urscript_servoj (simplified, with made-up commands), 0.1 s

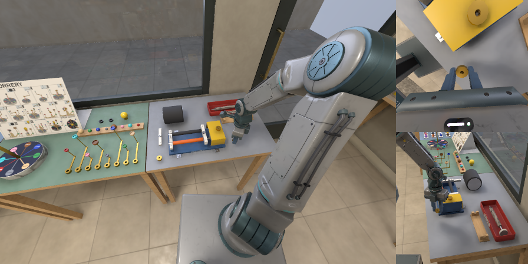R joints 33 24 33 128 -24 34 -53, 444 -30 77, 0 0 -100, 95 -32 0, 28. Torso joints 490. Base. Camera -1 151 694, 62 2 -78, 2 -100 0
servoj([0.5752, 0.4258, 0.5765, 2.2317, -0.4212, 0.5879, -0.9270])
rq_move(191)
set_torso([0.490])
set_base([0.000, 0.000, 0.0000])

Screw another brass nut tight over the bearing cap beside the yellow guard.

servoj([0.6486, 0.3950, 0.7598, 2.1810, -0.4199, 0.7113, -1.3083])
rq_move(255)
set_base([0.000, 0.000, 0.0003])
